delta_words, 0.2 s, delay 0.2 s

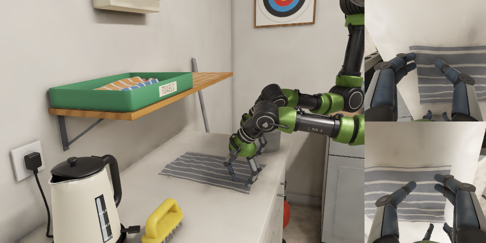R 243 429 1083, -6 100 3, 87 6 -48, 36, tips 0 -27 145, 12 26 147, -12 26 147. L 171 446 888, -2 100 2, -80 -3 60, 36, tips 0 27 146, 12 -26 146, -12 -25 146. Base. Camera 482, -1 26 96, 100 5 0

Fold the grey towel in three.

R right 32 down 27 near 16 tipnear 2 tipright 5 open 1t500500500i500500500m500500500 L right 5 down 13 near 5 tipnear 2 ccw 2 tipright 2 open 1t500500500i500500500m500500500 B500500500
